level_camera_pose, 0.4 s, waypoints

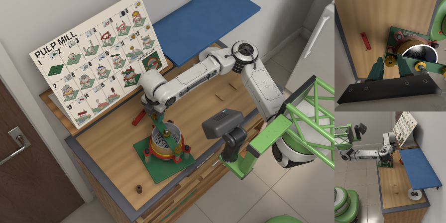R -43 1154 700, 1 100 1, 81 0 -59, 39. Base. Camera 1359, 0 85 53, 100 0 0
R489789425501600501581500441039 B500500500

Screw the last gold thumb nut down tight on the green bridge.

R489788425500600501581500441000
